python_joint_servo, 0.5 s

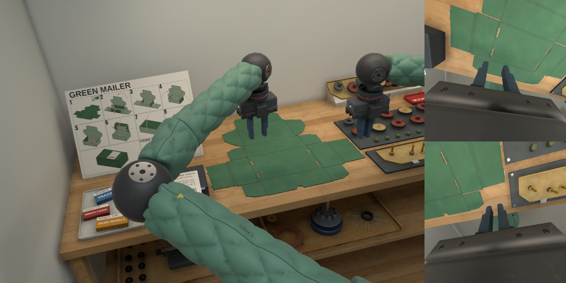R joints 99 44 -84 112 100 -98 79, 697 -142 121, 0 0 -100, -16 -99 0, 12. L joints 108 38 -96 95 104 -94 51, 817 153 152, 0 0 -100, -9 -100 0, 31. Torso joints 458. Base. Camera -68 590 777, 80 -26 -55, -37 -93 -10
right.servo_j([1.730, 0.767, -1.474, 1.961, 1.751, -1.712, 1.372])
right.gripper.move(0.012)
left.servo_j([1.889, 0.666, -1.677, 1.650, 1.817, -1.633, 0.889])
left.gripper.move(0.031)
torso.move(0.458)
base.move(0.000, 0.000, 0.000)

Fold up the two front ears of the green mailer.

right.servo_j([1.682, 0.728, -1.498, 1.959, 1.699, -1.671, 1.409])
right.gripper.move(0.000)
left.servo_j([1.845, 0.857, -1.694, 1.817, 1.756, -1.603, 0.790])
left.gripper.move(0.000)
